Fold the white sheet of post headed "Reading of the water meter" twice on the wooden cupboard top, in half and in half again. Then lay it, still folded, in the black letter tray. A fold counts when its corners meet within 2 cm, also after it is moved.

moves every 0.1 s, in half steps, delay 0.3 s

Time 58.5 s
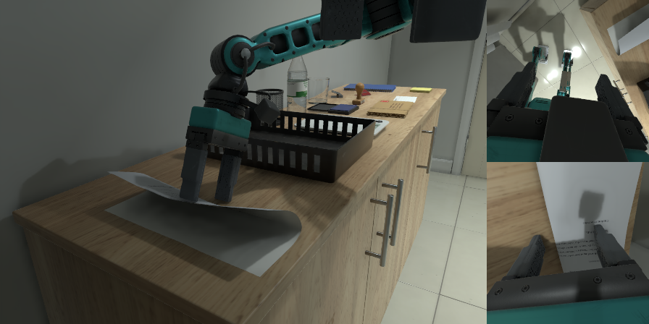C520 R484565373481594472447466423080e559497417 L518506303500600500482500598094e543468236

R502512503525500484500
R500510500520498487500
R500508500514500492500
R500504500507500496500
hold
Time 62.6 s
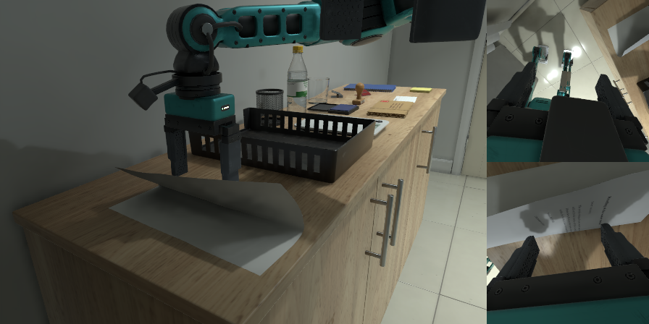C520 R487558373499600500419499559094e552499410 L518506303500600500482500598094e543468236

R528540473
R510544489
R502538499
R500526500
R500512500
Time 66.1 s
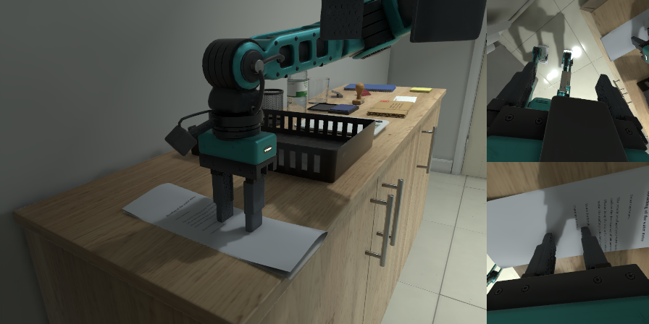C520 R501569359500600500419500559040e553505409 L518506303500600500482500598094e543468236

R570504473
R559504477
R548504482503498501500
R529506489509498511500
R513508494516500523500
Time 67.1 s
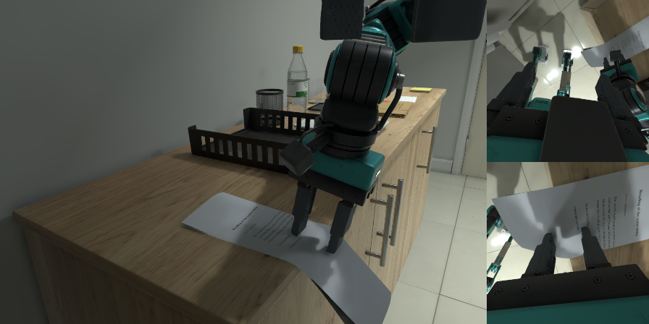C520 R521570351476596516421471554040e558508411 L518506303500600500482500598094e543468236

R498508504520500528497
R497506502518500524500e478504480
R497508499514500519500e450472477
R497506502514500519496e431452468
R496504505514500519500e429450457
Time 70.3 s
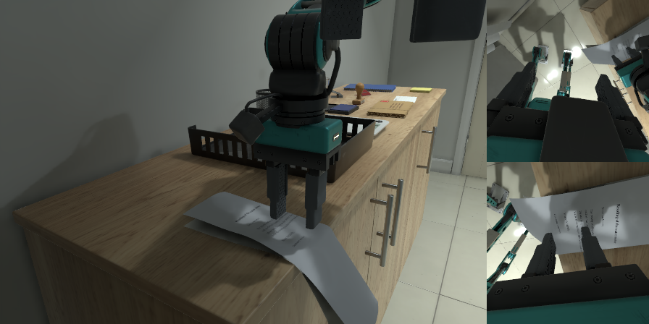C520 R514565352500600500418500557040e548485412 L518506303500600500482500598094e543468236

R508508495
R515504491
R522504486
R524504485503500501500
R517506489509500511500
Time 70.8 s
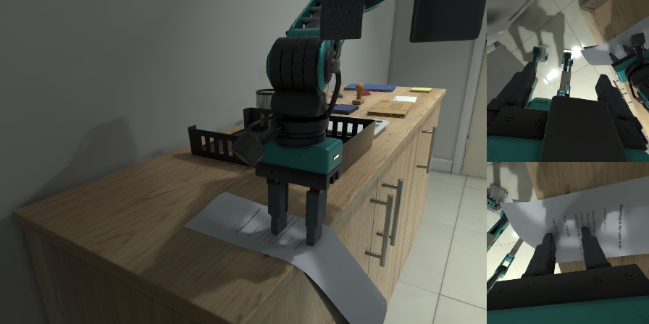C520 R515569351500600500418500557040e548487411 L518506303500600500482500598094e543468236

R511508495516500523500
R508510497520500528500
R503510498521500530495
R500510500521500530500
R498508504521500530490
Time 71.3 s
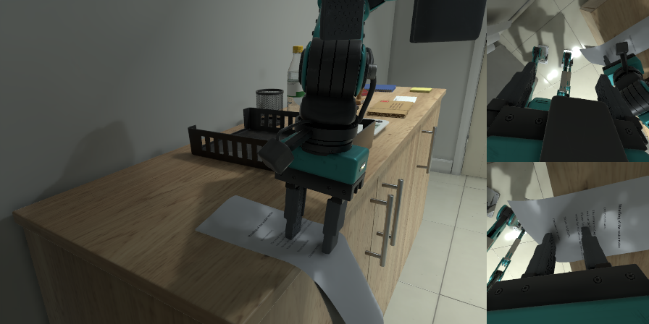C520 R519570348487599509419485556041e546489409 L518506303500600500482500598094e543468236

R498508504520500528500
R498508504520500528497
R496508505520500528500
R498506504519500526497e482524464
R496504505516500523500
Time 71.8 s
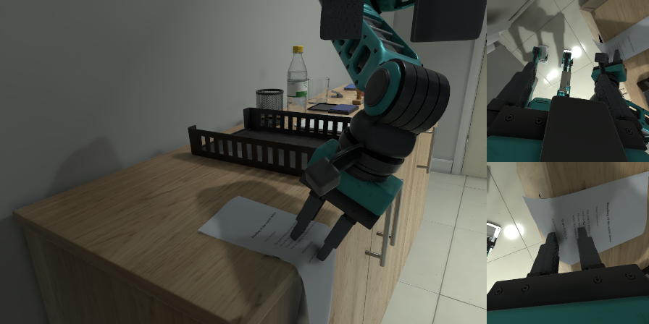C520 R518570349460588527428452550029e541495401 L518506303500600500482500598094e543468236

R494504506515500521490e483512466
R494502506508500514490e489504479
R494500506503502505490e495498492
R494498506503502501491e495494496
R494498506503500501493e492488495
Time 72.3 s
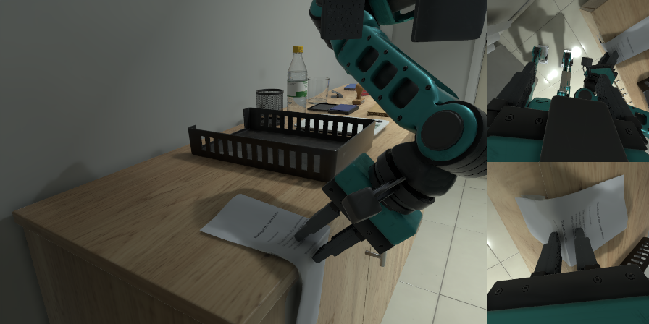C520 R519570348442571539441430540019e536500392 L519506303500600500482500598094e543468236

R498496504501500502493e491488494
R498496504e493490493
R501490502e494490494
R503482498e494490494
R511468491500500500500e487478487
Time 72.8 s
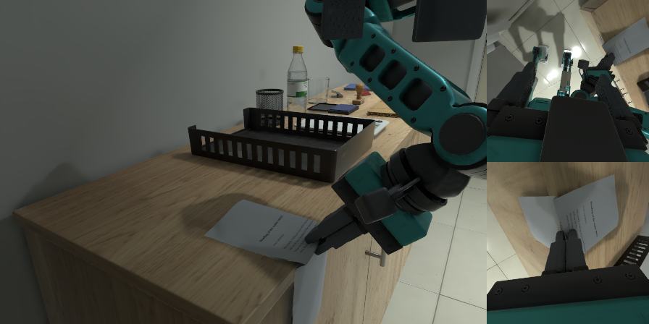C520 R520569348442571539441430540005e534497390 L518506303500600500482500598094e543468236

R518450487498500497500e484464489
R515432491495502492500e491452508
R508420497492502486500e498430523
R498412504488500481500e512416542
R488410507487500480500
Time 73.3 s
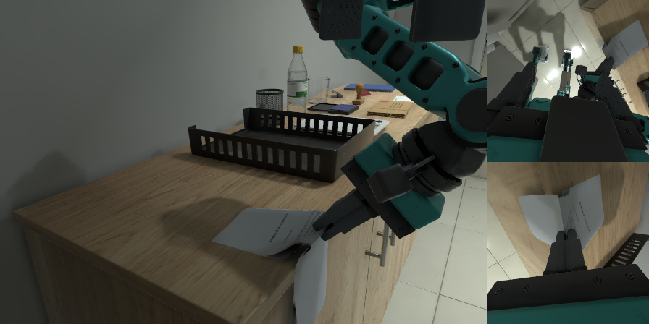C520 R523560346443573538440432541004e532489389 L518507303500600500482500598094e543469236

R476412515486500478500
R465416524485500479500
R452430532486500481500
R444446535488502484500
R464472525494502490500
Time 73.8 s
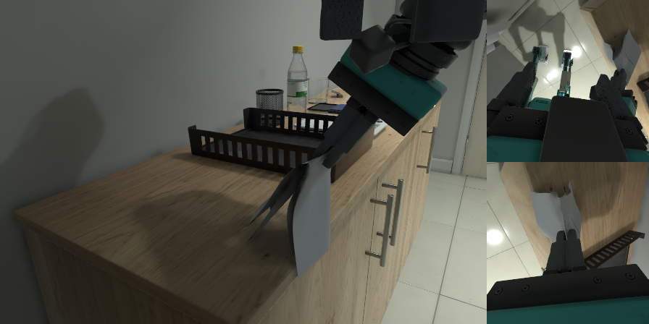C520 R519533349459587528428450549004e541470406 L518506303500600500481500598094e543468236

hold
R498500501
R500502500
hold
hold
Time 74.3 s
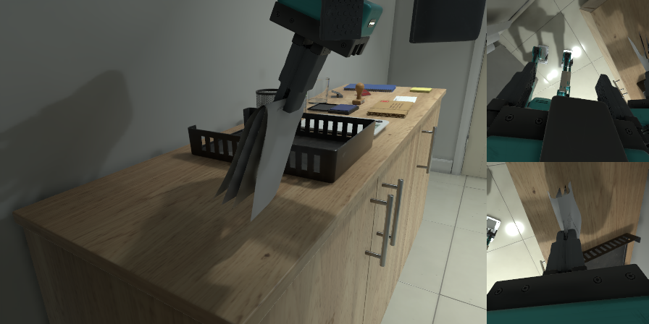C520 R511526354467591523425460552004e548468412 L518506303500600500482500598094e543469236

R500502500
hold
hold
hold
hold
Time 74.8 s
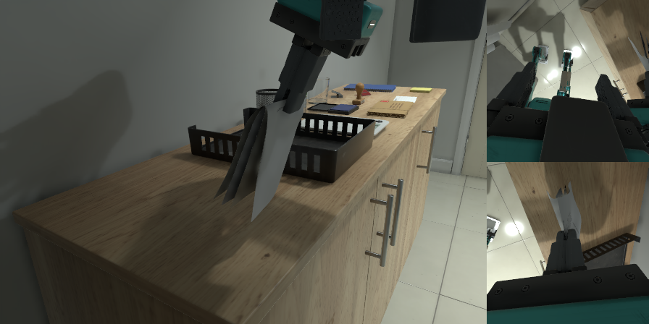C520 R511526354467591523425459552004e548468412 L518506303500600500482500598094e543468236

R477496516
R452492532
R438498543504500507500
R433510544508500514500
R441526541514500522500e500506500
R455540533520500528500
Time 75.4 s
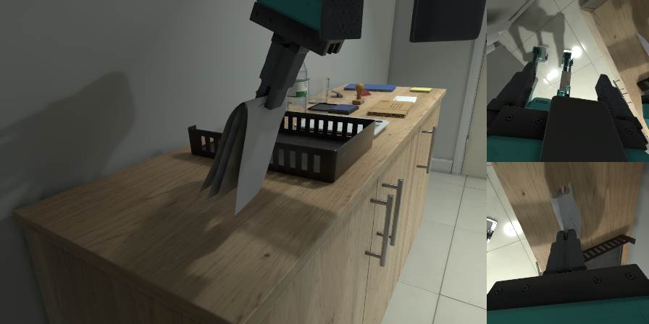C520 R502525360465590524425457551004e550468414 L518506303500600500482500598094e543468236

R478548514521500530500
R502552496520500528500
R523546484514500522500
R531542478506500513500
R533544477503500505500
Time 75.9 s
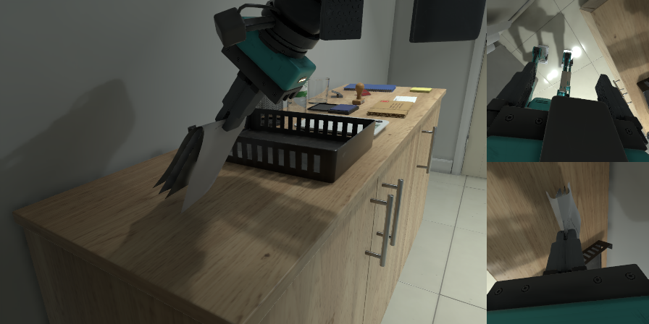C520 R493536367445574539439433542004e546473411 L518506303500600500482500598094e543468236

R531548478
R528554480
R525558484
R520558487
R515554491e486524478
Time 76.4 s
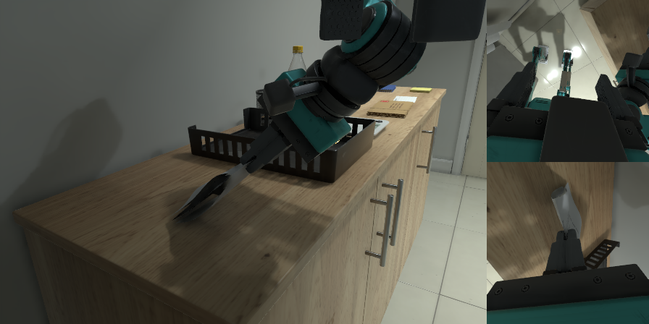C520 R502551360441569541443428539004e540481405 L518506303500600500482500598094e543468236

R512550493
R506542494500500500512
R507528496498498497500
R507512496493500493520
R507504496488500484500
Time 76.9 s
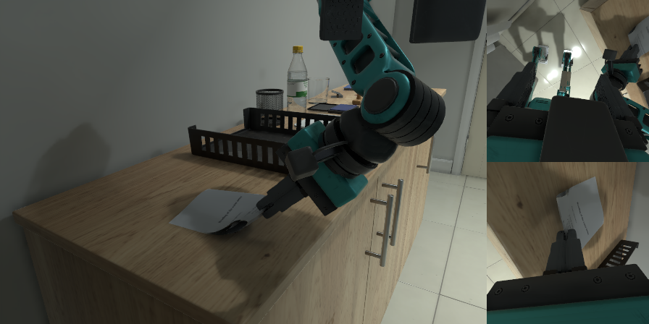C520 R505564358441569541443428539004e537489399 L518506303500600500482500598094e543469236

R507500496485500476515
R510502494482500471500
R512506493478498469505
R508506495478498469500
R508508495478500469500
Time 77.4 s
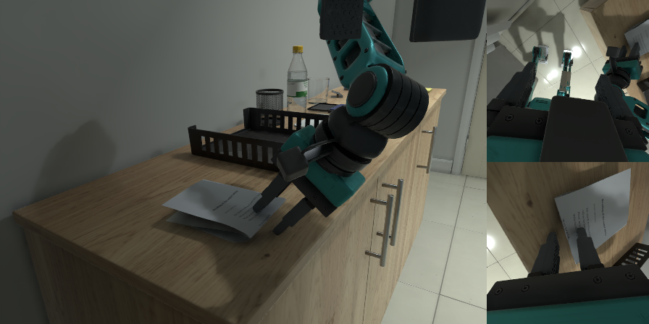C520 R507565357456584531431446548033e540486403 L518506303500600500482500598094e543469236

R505506497479500470500
R503506498479500470500
R502506499479500470500
R500508500480500472500
R499510498482500476500
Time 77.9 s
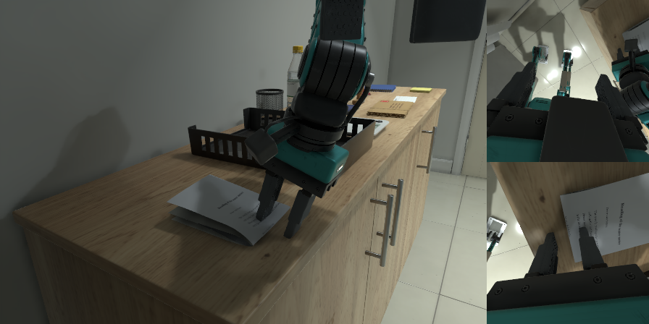C520 R508567356483598512419479556035e545482410 L518506303500600500482500598094e543469236

R499512498487500480500
R500508500494500490500
R503504501
R504488502
R506468506e509480511
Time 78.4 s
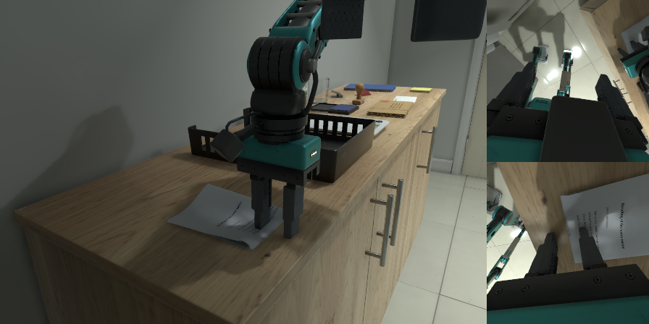C520 R508568356499600500418499557035e546482410 L518506303500600500482500598094e543468236

R514458515
R521464522
R525492525
R525520525
R518536517
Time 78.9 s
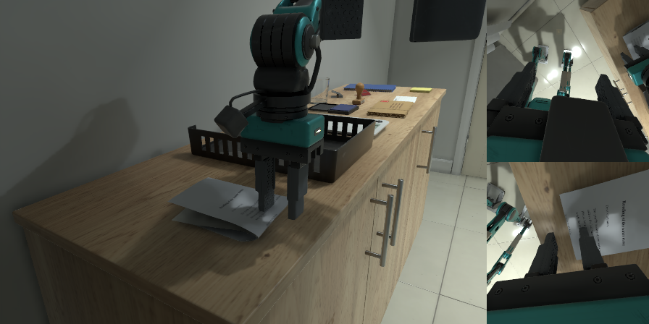C520 R511561358499600500418500557035e550478415 L518506303500600500482500598094e543468236

R507536507
R501530502
R500524500
R500516500
hold
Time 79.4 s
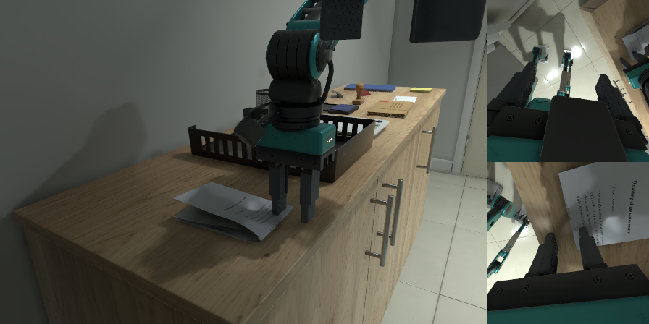C520 R515568362500600500418500557035e553481416 L518506303500600500482500598094e543468236

hold
hold
R499488498498500497503
R494466490498500497503
R478456469
R466462448
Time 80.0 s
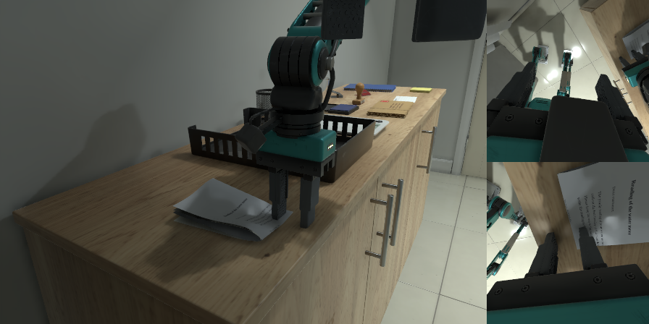C520 R515568362499600501418499557035e553481416 L519506303500600500482500598094e543468236

R458490439
R460520443e445504445
R475534464e462508458
R489534483e485518479
R497530495e493516488
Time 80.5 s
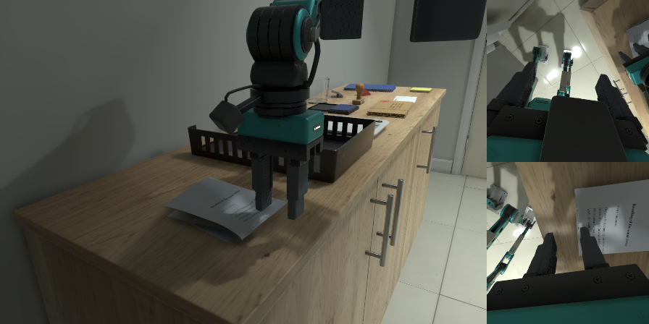C520 R507562351500600500418500557038e542480407 L518506303500600500482500598094e543469236

R500526500
R500514500
R501510502500500500540
R501500502499498498540
R501486502499498498540
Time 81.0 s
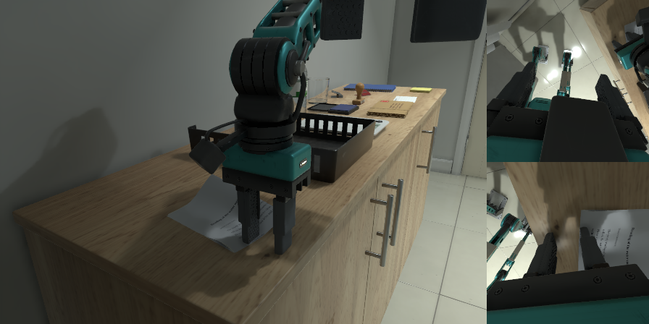C520 R504569347499600500418499557037e540482403 L519506303500600500482500598094e543468236

R501464502499500498533
R501446506
R497442525
R494448546
R493464554
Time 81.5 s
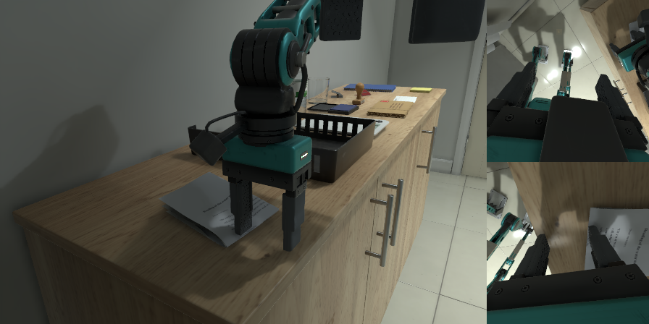C520 R504561348500600500418500557074e541480406 L518506303500600500482500598094e543468236

R494480546
R495492526
hold
R500500500
hold
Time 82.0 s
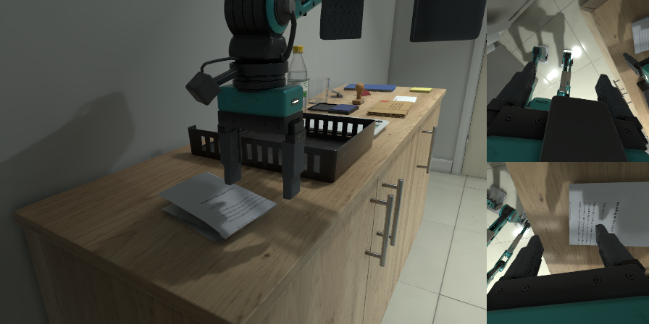C520 R503553359500600500418500557080e548476413 L518506303500600500482500598094e543468236

hold
hold
hold
R498502513500508500500
R496506528500514500500
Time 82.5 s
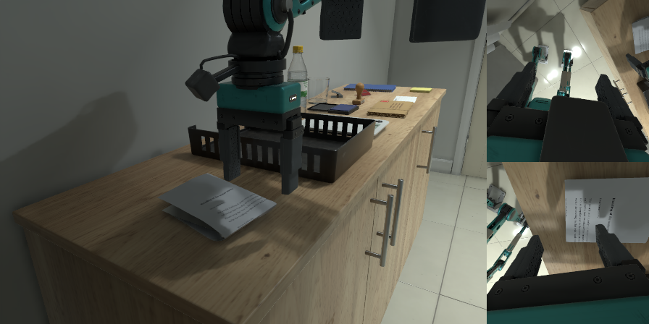C520 R503553359500600500418500557080e548476413 L518506303500600500482500598094e543468236

R494512536500520500500
R494518539500524500500
R495536529500516500500
R497552518500508500500
R500552507e489512490
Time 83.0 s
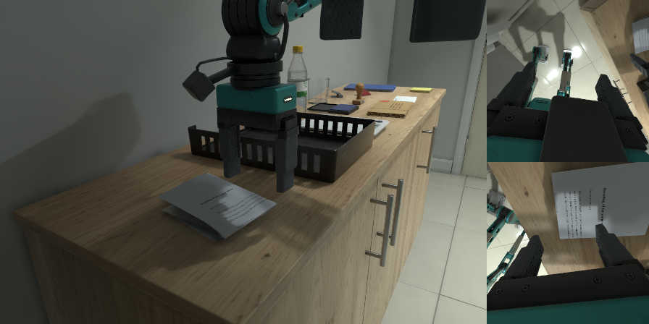C520 R502555365500600500425500566080e551477416 L518506303500600500482500598094e543468236

R498546501e489508490
R499536498
R502528499
R501516502
R503508501
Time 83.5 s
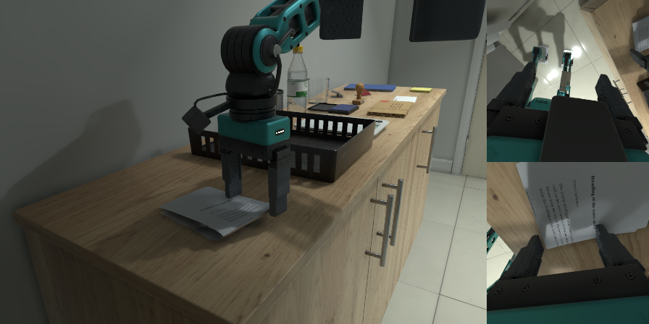C520 R501567369500600500429500571080e549480414 L518506303500600500482500598094e543468236

R503498501
R501484502
R500462500
R498446497
R488442481
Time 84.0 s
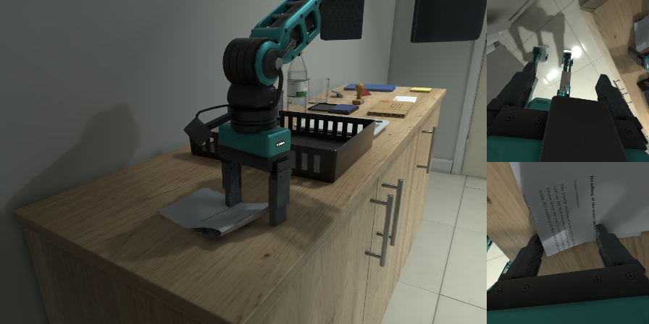C520 R501568369500600500429500571080e550480414 L518507303500600500482500598094e543468236

R478446469
R474462462
R475480464
R485492476
hold
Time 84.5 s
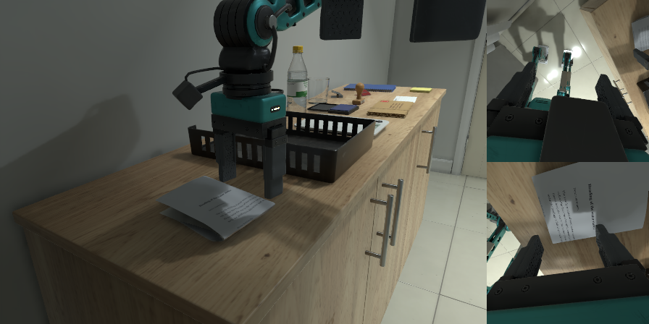C520 R497554363500600500429500571080e547477412 L518506303500600500482500598094e543468236

hold
hold
hold
R517504497
R536508494
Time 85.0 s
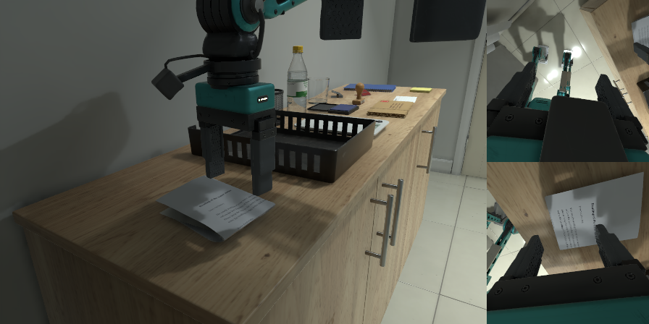C520 R495553360500600500429500571080e545477410 L518506303500600500482500598094e543468236

R554510492500498500500
R565516490e523498521
R556534491e515506512
R539550495e504514502
R522554498e497518495
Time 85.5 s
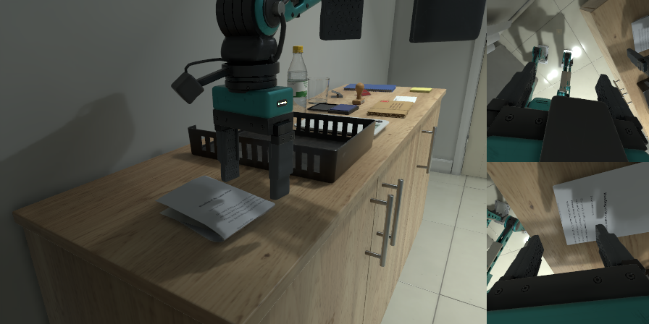C520 R505555358500600500428500570080e549477414 L518506303500600500482500598094e543468236

R506548499e493518493
R500540500e488510489
R500530500e493512493
R498514501e499508498
R501508502e500502500
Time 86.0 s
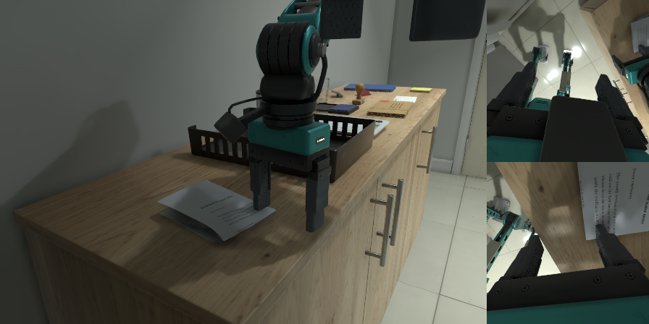C520 R512567357500600500428500570080e548481412 L518507303500600500482500598094e543468236

R501492502
R500470500
R494442494
R485430483
R465452463
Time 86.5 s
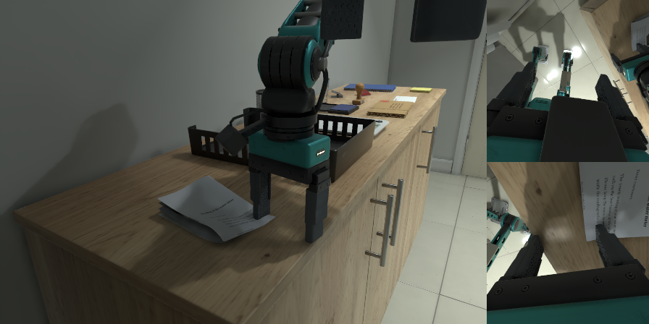C520 R512567357499600500429499570080e549480413 L518507303500600500482500598094e543468236

R447486446
R446518447
R458538455
R478550476e471516461
R493552493e487518480
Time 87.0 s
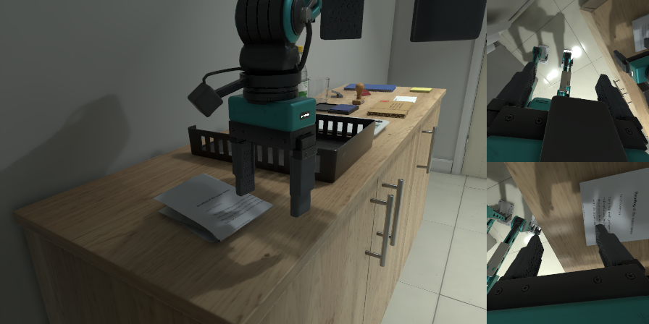C520 R501558347500600500429500570080e540479405 L518506303500600500482500598094e543468236

R498542501e497520492
R501532502e500516496
R500518500e498506497
R503510501
R503500501
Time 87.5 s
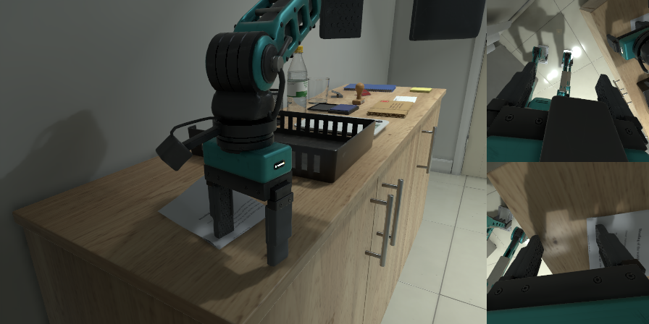C520 R498569344500600500429500570080e536483399 L518506303500600500482500598094e543468236

R503488501
R500472500
R499456503
R497446511
R495444526
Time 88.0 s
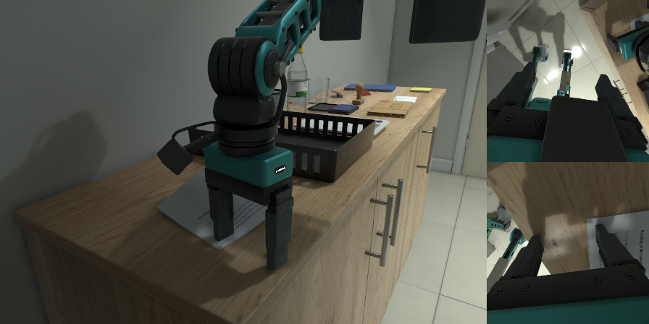C520 R499567344500600500429500570080e537482400 L518507303500600500482500598094e543469236

R489458547
R484478562
R486490558
R491492546
R494496525
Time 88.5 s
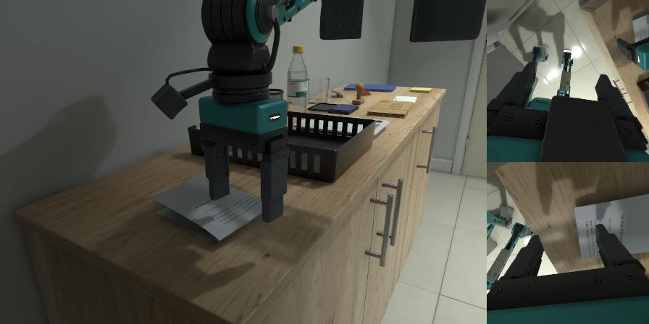C520 R496554353500600500428500570080e542477407 L518506303500600500482500598094e543469236

R498498508
hold
R500500500
hold
hold
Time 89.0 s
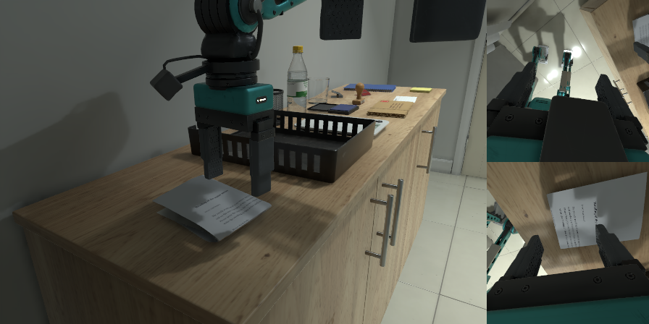C520 R495553360500600500428500570080e545477410 L518506303500600500482500598094e543469236

R493506507500500500460
R485512514
R483514518
R483514518
R483514518
R484514517500502500500
R492522510
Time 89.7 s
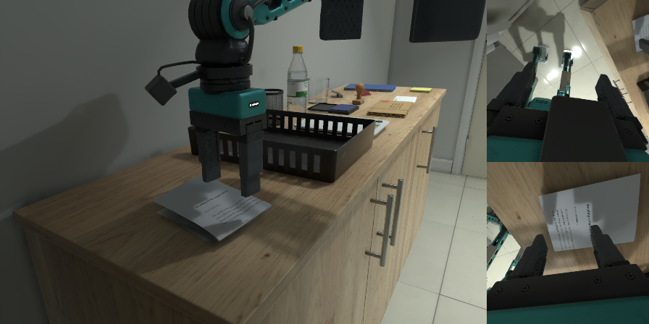C520 R492555363500600500429500570058e544478409 L518506303500600500482500598094e543469236

R498532501
R500538500e492508491
R500538500
R500532500
R501526502
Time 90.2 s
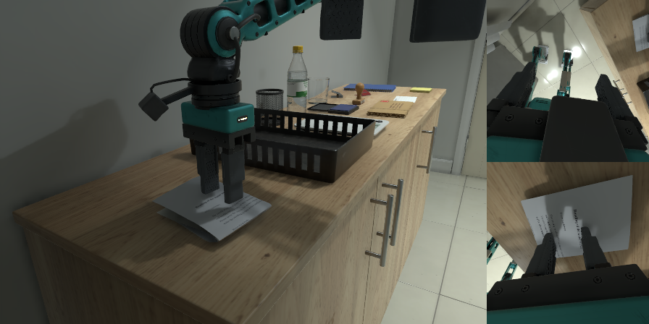C520 R489562365500600500429500570040e543480408 L518506303500600500482500598094e543469236

R500516500
R503510498
R516506492501498502500
R534506483500494500500
R554506473500492500500
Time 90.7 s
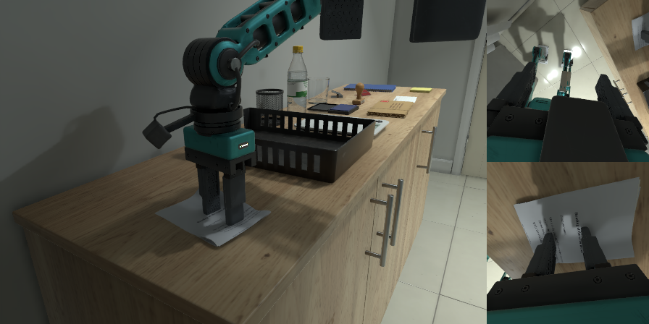C520 R489568365500600500429500570040e542482406 L518506303500600500482500598094e543469236

R565506469502490499500
R569506467502488499500
R569506467500490500500
R572506467499490498500
R569506467501490497500
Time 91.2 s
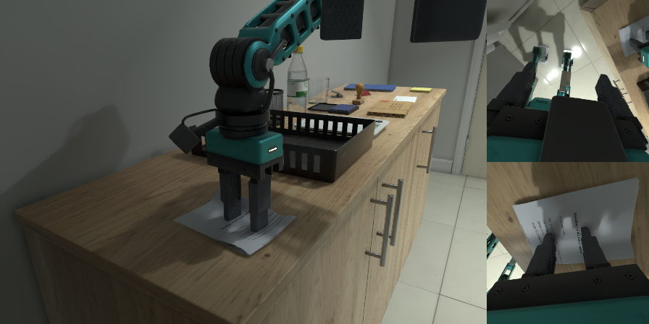C520 R501568359500600500424500565040e545482409 L518506303500600500482500598094e543469236

R558506471502490499500
R546506479501492502500e499500498
R530508488509496511500e492502491
R516510495516500523500e485506483
R508510497520500528500
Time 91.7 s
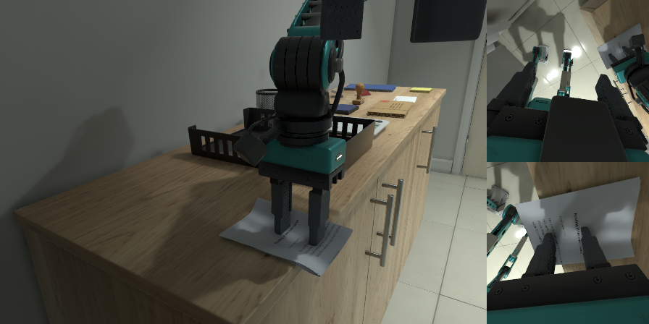C520 R518569350499600500418499558040e546482411 L518506303500600500482500598094e543468236

R504512500521500530497
R501510502521500530500
R499510503521500530493
R498510504521500530500
R498510504520500528497
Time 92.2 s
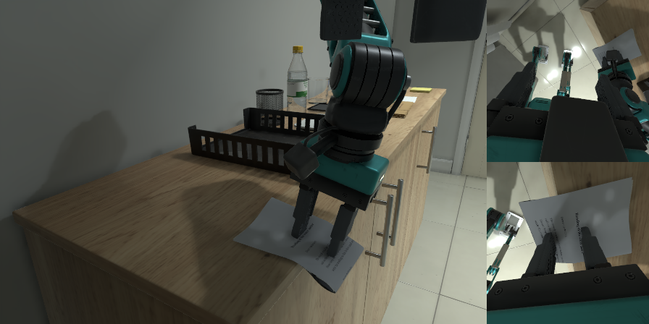C520 R521570349476596516421471554040e541485405 L518506303500600500482500598094e543468236

R496508505520500528500
R496508505519502526497
R494506506516502523500
R494506506513500518504
R498506504500500500500
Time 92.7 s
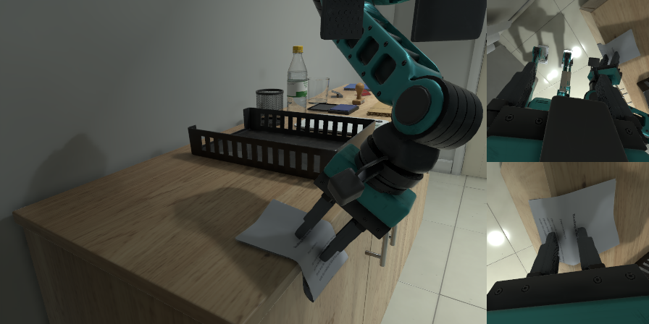C520 R519571350449579535435438545029e535493394 L518506303500600500482500598094e543468236

R501504502487502480510
R503504501479502470500e515466540
R503500498479500470500
R505500497478500469500
R505500497478500469500
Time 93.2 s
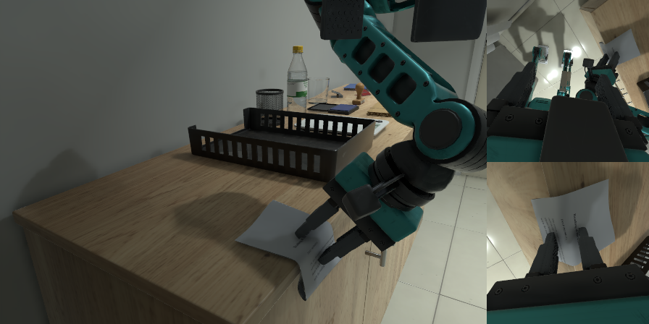C520 R520571350454582532432443547039e536491396 L518506303500600500482500598094e543468236

R503498498478500469500
R502494499477500467500
R502484499477500467500
R500472500479500470500
R498458501482500476500
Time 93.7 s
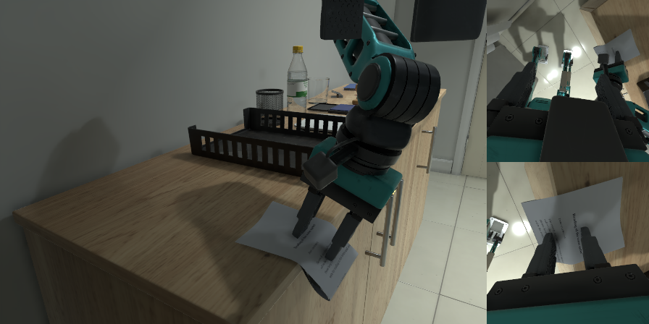C520 R520570349476596517421471555039e542484406 L518506303500600500482500598094e543468236

R500450500486500481500
R500450500493500488500
R500456500
R500474500
hold
